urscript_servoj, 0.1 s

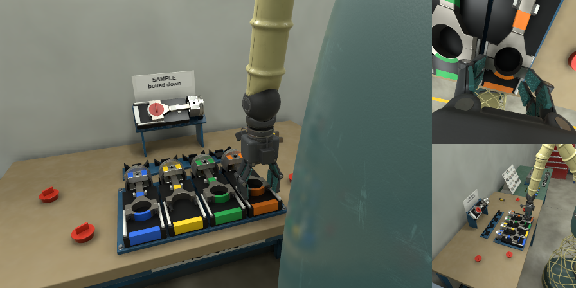R joints 142 -3 2 133 11 -8 9, 529 -197 62, 1 0 -100, -27 -96 0, 75. Torso joints 679. Base. Camera 61 227 473, 77 -49 -41, -55 -83 -4
servoj([2.4753, -0.0554, 0.0291, 2.3262, 0.1833, -0.1421, 0.1523])
rq_move(83)
set_torso([0.679])
set_base([0.000, 0.000, 0.0000])

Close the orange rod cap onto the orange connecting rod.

servoj([2.4717, -0.0550, 0.0275, 2.3194, 0.1826, -0.1453, 0.1517])
rq_move(51)
